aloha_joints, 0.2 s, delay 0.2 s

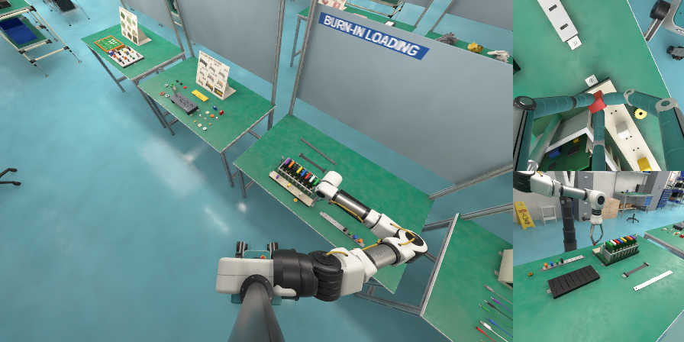R joints 39 73 -62 123 67 -80 -32, 424 -369 113, 0 0 -100, 17 99 0, 12, tips 0 -12 198, 10 6 198, -11 7 198. Torso joints 493. Base. Camera 39 -10 1199, 47 2 -88, 3 -100 -1
[0.688, 1.267, -1.086, 2.145, 1.163, -1.401, -0.550, 0.07, 0.000, -0.012, 0.198, 0.010, 0.006, 0.198, -0.011, 0.007, 0.198, 0.493, 0.000, 0.000, 0.000]

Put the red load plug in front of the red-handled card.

[0.819, 0.961, -1.140, 1.976, 1.107, -1.537, -0.470, 0.11, 0.000, 0.008, 0.190, -0.016, -0.009, 0.185, 0.017, -0.012, 0.183, 0.491, 0.000, 0.000, 0.000]
